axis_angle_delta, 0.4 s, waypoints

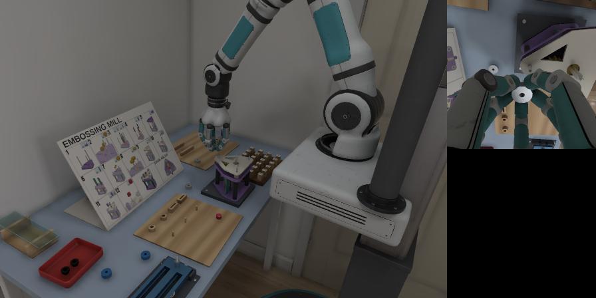R 487 -29 180, 1 0 -100, -72 70 -1, 21, tips 0 -17 147, 17 -5 146, 11 15 147, -11 15 147, -17 -6 147. Base. Camera -65 792 686, 47 -75 -46, -83 -55 5

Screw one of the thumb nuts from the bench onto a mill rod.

position: -9.3 2.0 1.2; rotation: 0.01 0.01 1.00 25.1; gripper: 0.6; thumb: 0.0 1.2 -0.6; index: -1.5 0.5 -0.8; middle: -1.1 -1.4 -0.9; ring: 1.0 -1.4 -0.9; little: 1.5 0.5 -0.8
base: 0.0 0.0 0.0
